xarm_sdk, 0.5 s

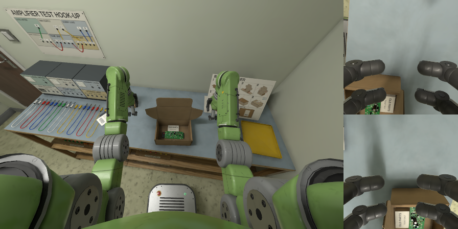R 529 -234 194, -1 1 -100, -100 -2 1, 34, tips 18 -25 131, 18 25 131, -18 25 130, -18 -25 130. L 542 242 205, 0 -1 -100, 99 11 0, 34, tips 18 25 131, 18 -25 131, -18 -25 130, -18 25 130. Base. Camera 106 1 780, 58 1 -81, 2 -100 0
right.set_servo_cartesian([528.9, -233.9, 194.5, 179.4, 0.4, -89.1])
right.set_gripper_position(228)
right.move_thumb(18.4, -24.8, 130.7)
right.move_index(18.4, 25.1, 130.6)
right.move_middle(-18.4, 24.8, 130.2)
right.move_ring(-18.4, -24.5, 130.2)
left.set_servo_cartesian([541.7, 241.7, 205.2, 179.8, 0.7, 96.0])
left.set_gripper_position(231)
left.move_thumb(18.5, 25.2, 130.9)
left.move_index(18.4, -25.1, 130.7)
left.move_middle(-18.4, -24.5, 130.0)
left.move_ring(-18.4, 25.0, 130.5)
base.move(0.0, 0.0, 0.0)

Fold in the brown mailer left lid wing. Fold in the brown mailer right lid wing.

right.set_servo_cartesian([559.0, -236.5, 208.9, 180.0, 0.5, -90.3])
right.move_thumb(18.4, -24.6, 130.7)
right.move_index(18.4, 25.3, 130.7)
right.move_middle(-18.4, 24.5, 130.7)
right.move_ring(-18.4, -24.8, 130.3)
left.set_servo_cartesian([561.8, 217.5, 210.2, 179.9, -0.1, 89.5])
left.set_gripper_position(233)
left.move_thumb(18.5, 25.2, 131.0)
left.move_index(18.4, -25.0, 130.8)
left.move_middle(-18.4, -25.2, 130.3)
left.move_ring(-18.4, 24.8, 130.5)
base.move(0.0, -0.1, 0.0)
